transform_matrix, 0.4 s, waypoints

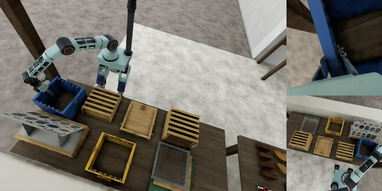R 487 -383 83, -20 3 -98, 10 99 1, 20. Base. Camera 967 445 1228, -55 -3 -83, -27 95 15
matrix: -0.975 0.105 -0.195 0.487 0.102 0.994 0.026 -0.383 0.197 0.005 -0.980 0.083; gripper: 0.020
base: 0.000 0.000 0.000

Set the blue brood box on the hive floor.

matrix: -0.975 0.120 -0.186 0.487 0.099 0.988 0.117 -0.383 0.198 0.095 -0.976 0.104; gripper: 0.000
